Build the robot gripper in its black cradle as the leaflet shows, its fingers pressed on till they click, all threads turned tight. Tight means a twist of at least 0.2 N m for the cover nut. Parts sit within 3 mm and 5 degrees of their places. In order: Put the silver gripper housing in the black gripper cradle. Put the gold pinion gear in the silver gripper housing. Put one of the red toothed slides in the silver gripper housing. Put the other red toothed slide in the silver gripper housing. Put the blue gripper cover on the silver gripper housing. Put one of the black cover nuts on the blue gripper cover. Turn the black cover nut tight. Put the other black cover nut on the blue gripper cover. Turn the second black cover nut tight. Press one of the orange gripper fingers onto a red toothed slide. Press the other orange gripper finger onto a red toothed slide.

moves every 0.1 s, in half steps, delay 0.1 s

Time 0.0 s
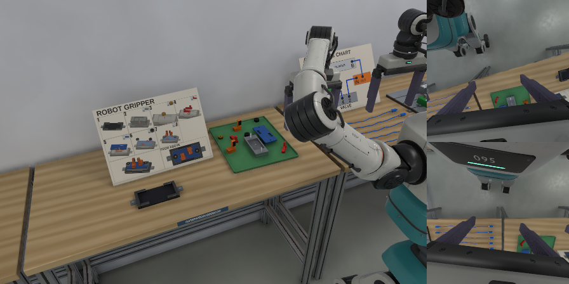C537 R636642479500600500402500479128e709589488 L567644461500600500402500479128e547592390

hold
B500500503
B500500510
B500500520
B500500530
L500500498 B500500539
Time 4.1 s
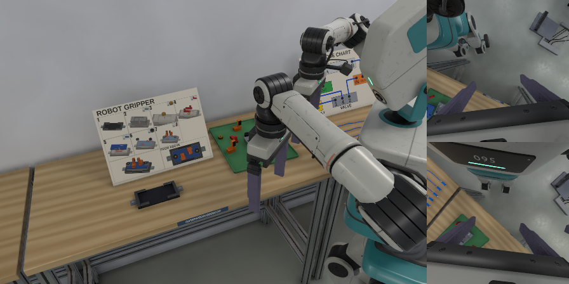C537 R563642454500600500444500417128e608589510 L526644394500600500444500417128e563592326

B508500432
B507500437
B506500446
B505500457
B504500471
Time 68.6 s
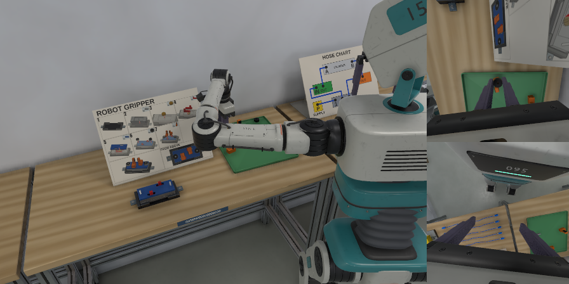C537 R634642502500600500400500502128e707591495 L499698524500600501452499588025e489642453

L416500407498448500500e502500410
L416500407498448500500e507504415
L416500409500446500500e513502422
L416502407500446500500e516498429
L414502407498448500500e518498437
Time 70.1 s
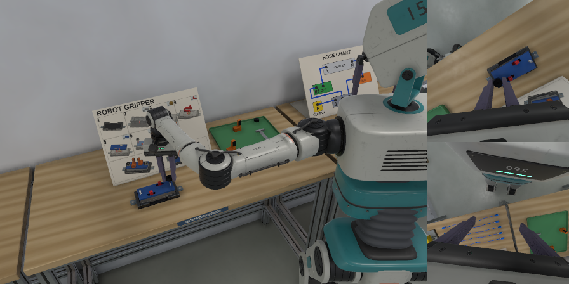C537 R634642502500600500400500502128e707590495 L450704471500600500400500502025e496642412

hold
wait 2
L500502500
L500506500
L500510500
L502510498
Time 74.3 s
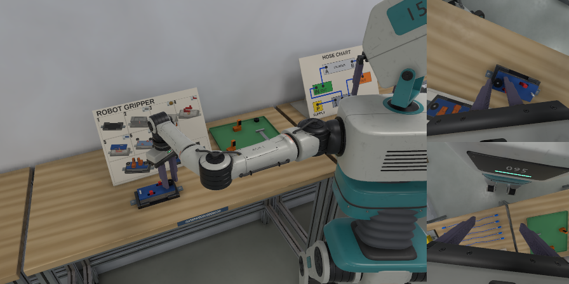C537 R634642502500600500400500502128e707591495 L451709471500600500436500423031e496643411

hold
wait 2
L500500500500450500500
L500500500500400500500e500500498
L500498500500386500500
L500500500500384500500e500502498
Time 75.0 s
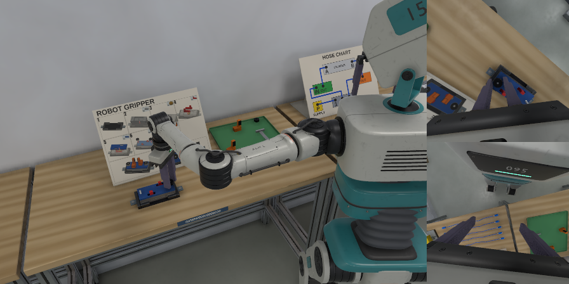C537 R634642502500600500400500502128e707591495 L451709471500600500470500405031e496642411

L500500500500384500500
L500500500500384498500e500502498
L500500500500384498500
L500500500500384500500e500502498
L500500502500384502500
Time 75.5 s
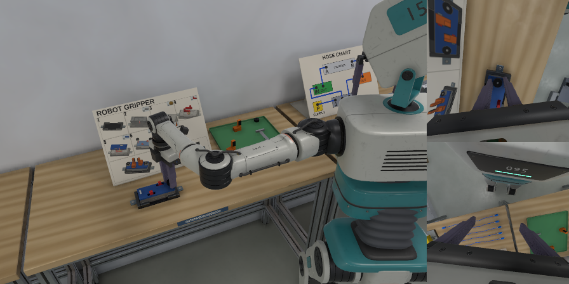C537 R634642502500600500400500502128e707591495 L451709471500600500573499431031e496642412

L500500500500384500500e499502496
L500500500500386500500
L500500500500386500500e500502498
L500500502500384500500
L500500500500384500500e500502498
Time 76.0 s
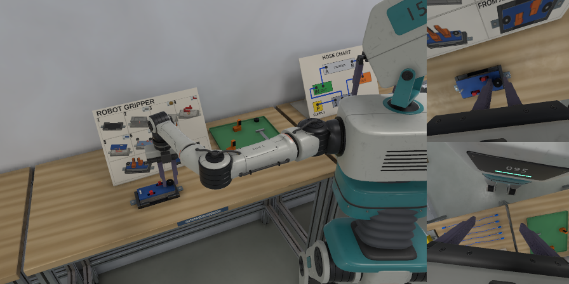C537 R634642502500600500400500502128e707591495 L451709471500600500594500535031e496643411

L500500500500384500500
L500500500500384500500e499502496
L500500500500384500500
L500500500500384500500e500502498
L498500500500384500500
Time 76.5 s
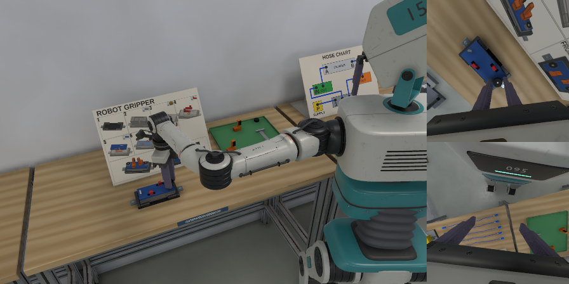C537 R634642502500600500400500502128e707591495 L451709471500600500509500600031e496642411

L500500500500386500500e500502498
L500500500500386500500
L500500500500384500500e498504500
L500500500500384500500
L500500500500392498485e498500500
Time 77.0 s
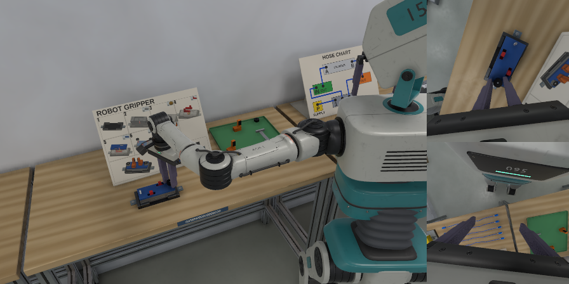C537 R634642502500600500400500502128e707591495 L451709471500600500409500541031e496643411

L500500500500434498500
L500500502500478500500
L500500500
hold
hold
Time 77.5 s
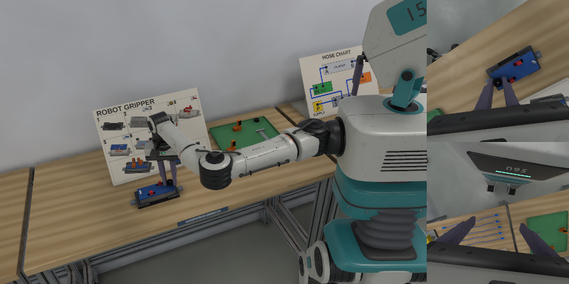C537 R634642502500600500400500502128e707591495 L451709472500600500400500502025e496643411

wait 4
L500500498
hold
hold
L500500498500550500500
L500500498500600500500e500500498
L500500500500614500500
L500500500500614500500e500502498
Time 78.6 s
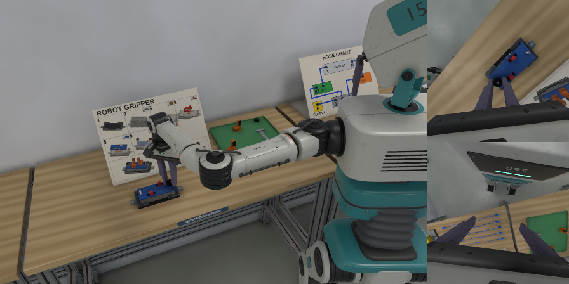C537 R634642502500600500400500502128e707591495 L451709471500600500408500539025e496643411

L498500500500616502500
L498500500500616502500e500502498
L500500500500616500500
L500500500500616500500e500500498
L500500502502616500500
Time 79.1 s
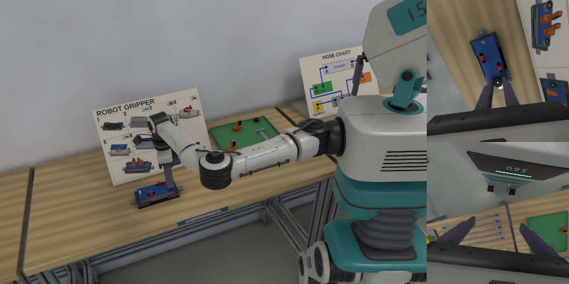C537 R634642502500600500400500502128e707591495 L451709471500600500494500600025e496642411

L500500502502616500500e500502498
L500500502500616500500
L500500502500616500500e500502498
L500500502502616500500
L500500502502616500500e499502496
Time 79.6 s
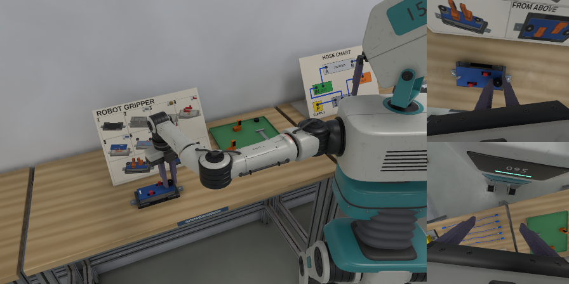C537 R634642502500600500400500502128e707591495 L451709471500600499587500548025e496643411

L500500502500616500500
L500500502500616500500e500502498
L500500502502616500500
L502500502500616500500e498500500
L500500500500616500500
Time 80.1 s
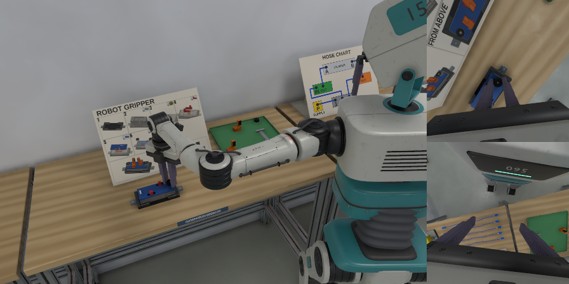C537 R634642502500600500400500502128e707591495 L450709471500600500582500442025e496642411

L502500500500616500500e500502498
L502500500500614500500
L502500500500616500500e500502498
L502500500500616500500
L502500500500608498510e500502498
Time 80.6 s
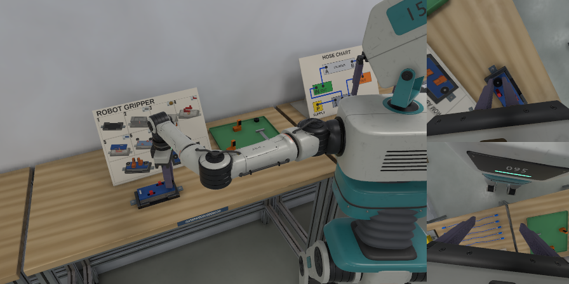C537 R634642502500600500400500502128e707591495 L450709471499600500484500401025e496642411

L502500500500566500506
L502500498500522500500
hold
hold
hold
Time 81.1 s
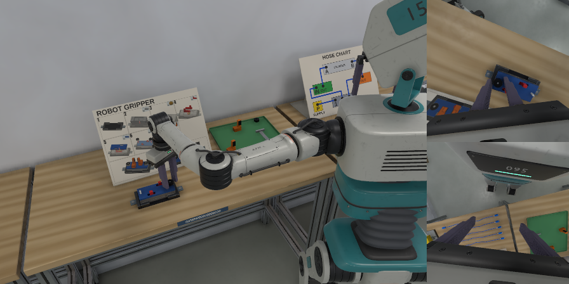C537 R634642502500600500400500502128e707591495 L451709471500600500436500423031e496643411

hold
hold
hold
L500500500500450500500
L500500500500400500500e498502500
L500500500500386500500
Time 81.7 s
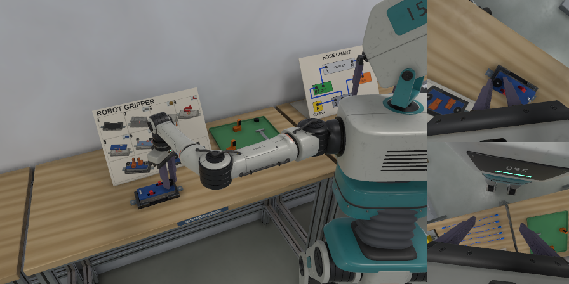C537 R634642502500600500400500502128e707591495 L451709471500600500460500408031e496642411

L500500502500384500500e496500503
L500500502500384500500
L500500500500384500500e500502498
L500500500502384500500
L500500500502384500500e500502498
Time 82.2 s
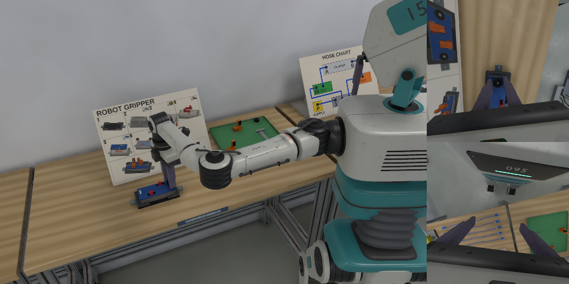C537 R634642502500600500400500502128e707591495 L451709471500600500565500424031e496642411

L500500500500384500500
L500500500500386500500e498504500
L500500500500386500500
L500500500500384500500e500500498
L500500500500384500500
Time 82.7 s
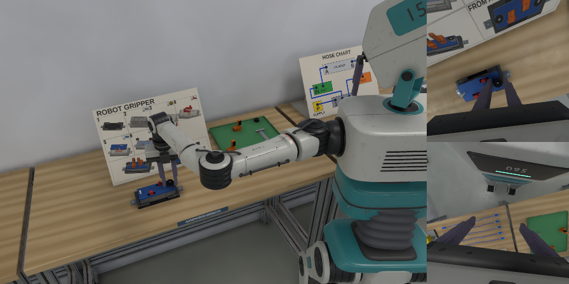C537 R634642502500600500400500502128e707591495 L451709471500600500597500525031e496643411

L500500500500384500500e500502498
L500500500500384500500
L500500500500384500500e500502498
L500500500500384500500
L500500500500384500500e500502498
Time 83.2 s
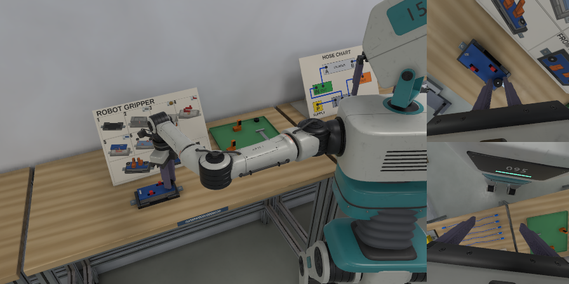C537 R634642502500600500400500502128e707591495 L451709471500600500520500598031e496643411

L500500500500386500500
L500500500500386500500e500502498
L500500500500384500500
L500500500500384500500e500500498
L500500500500384500500
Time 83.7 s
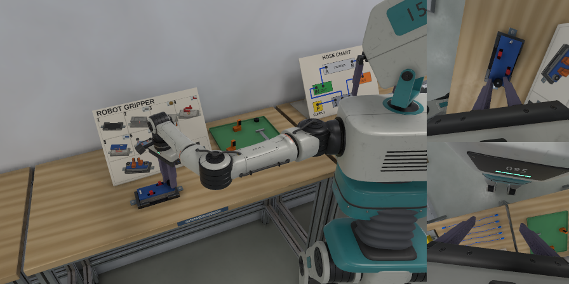C537 R634642502500600500400500502128e707591495 L451709471500600500420500561031e496643411

L500500500500392500485e498504500
L500500500500434498500
L500500500500478498500
hold
hold
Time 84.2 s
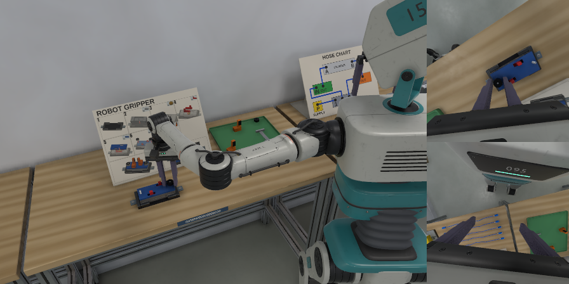C537 R634642502500600500400500502128e707591495 L451709471500600500400500502028e496643411

hold
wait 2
L500500500500550502500
L500500500500600502500e501498496
L500500500500614500500
L500500500500616500500e500502498
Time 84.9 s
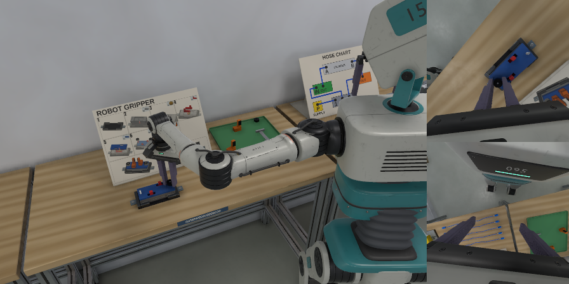C537 R634642502500600500400500502128e707591495 L451709471500600500413500549025e496642412

L500500500500616500500
L500500500500616500500e501502496
R500500500 L500500500502616500500
L502500500502616500500e501500496
L502500500500616500500
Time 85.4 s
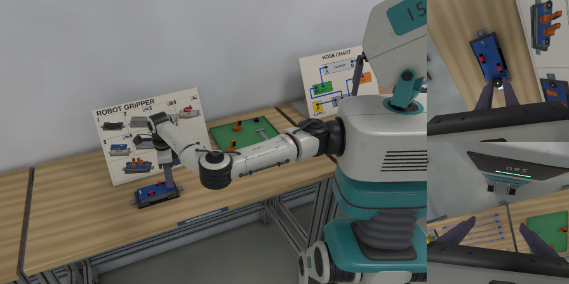C537 R634642502500600500400500502128e707591495 L450709471500600500495500600025e496643412

L502500500500616500500e500502498
L500500500500616500500
L500500500502616500500e501502496
L500500500502614500500
L500500500500614500500e500502498
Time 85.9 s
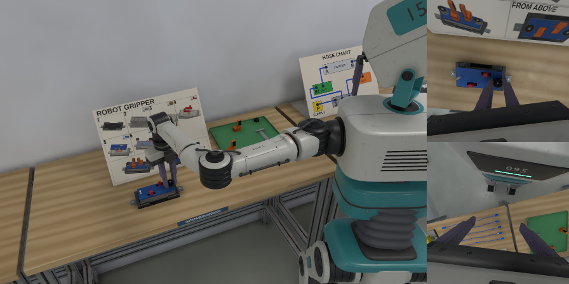C537 R634642502500600500400500502128e707591495 L451709471500600500588500548025e496643411

L500500500500616500500
L500500500500616500500e500500498
L500500498500616500500
L500500500500616500500e500502498
L500500500500616500500
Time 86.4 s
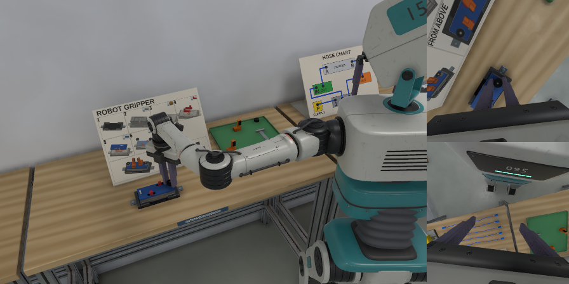C537 R634642502500600500400500502128e707591495 L451709471500600500582500442025e496642411

L500500500500616500500e500502498
L498500500500616500500
L498500500500616500500e498500500
L500500500500616500500
L500500500500608500510e501502496
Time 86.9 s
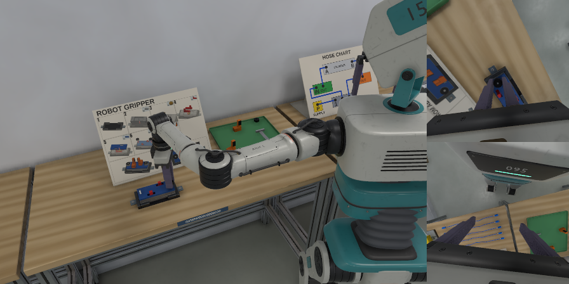C537 R634642502500600500400500502128e707590495 L451710471500600500473500404025e496642411

L500500500500566500506
L500498500500522500500
hold
hold
L500500500
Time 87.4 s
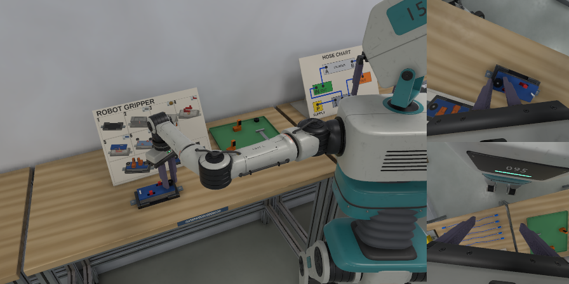C537 R634642502500600500400500502128e707591495 L451709471500600500437500423035e496643411

hold
hold
hold
L500500500500450500500
L500500500500400500500e500500498
L500500500500386500500
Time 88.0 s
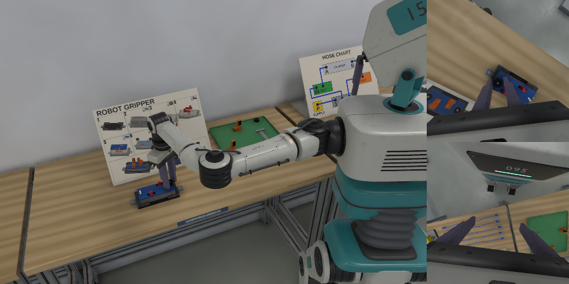C537 R634642502500600500400500502128e707591495 L451709471500600500460500408031e496642412

L500500500500384500500e501502496
L500500500500384500500
L500500500500384500500e500502498
L500500500500384500500
L500500500500384500500e500502498
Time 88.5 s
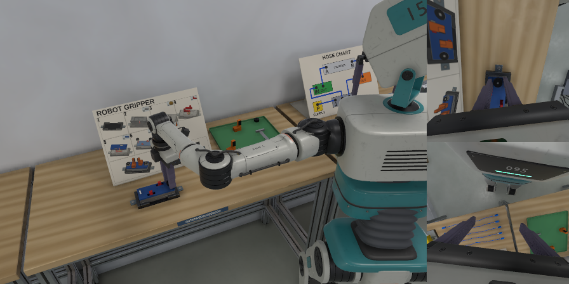C537 R634642502500600500400500502128e707591495 L450709471500600500565500424031e496642411

L500500500500384500500
L500500500500386500500e500502498
L500500500500386500500
L500500500500384500500e499502496
L500500500500384500500
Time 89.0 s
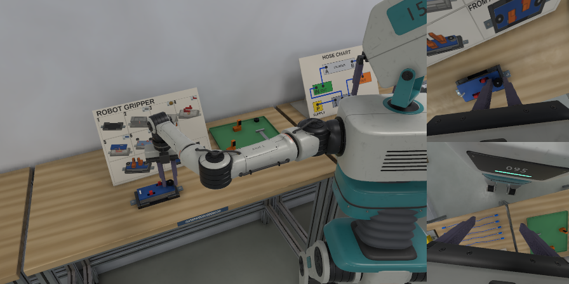C537 R634642502500600500400500502128e707591495 L450709471500600500597500525031e496642411

L500500500500384500500e499502496
L500500500500384500500
L500500500500384500500e500502498
L500500500500384500500
L500500500500384500500e500502498
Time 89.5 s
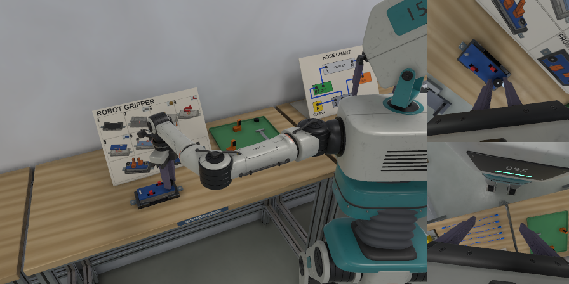C537 R634642502500600500400500502128e707591495 L451709471500600500508500600031e496642411

L500500500500386500500
L500500500500386500500e500502498
L500500500500384500500
L500500500500384500500e498504500
L500500500500384498500
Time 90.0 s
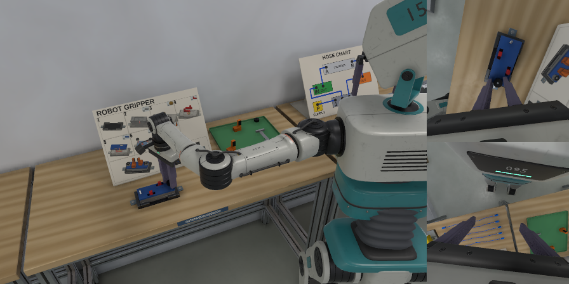C537 R634642502500600500400500502128e707591495 L450709471500600500420500561031e496643411

L502500500500392498485e498502500
L500500502500434500500
L500500500500478500500
hold
hold
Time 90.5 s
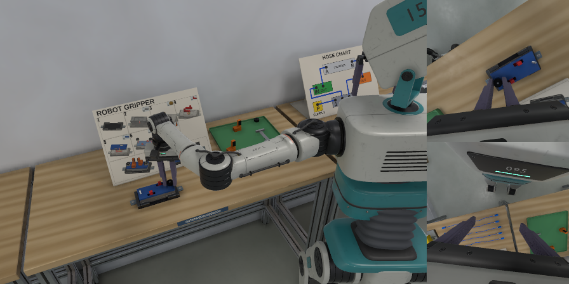C537 R634642502500600500400500502128e707591495 L451709471500600500400500501025e496643411

hold
L500500500500550500500
L500500500500600500500e498500500
L500500500500614500500
L500500500500616500500e498502500
L500500500500616500500
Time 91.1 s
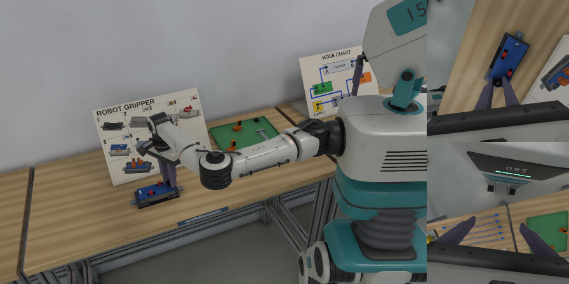C537 R634642502500600500400500502128e707591495 L451709471500600500425500567025e496643411

L500500500500616500500e500500498
L500500500500616500500
L500500500500616500500e500500498
L500500500500616502500
L500500502500616502500e500500498
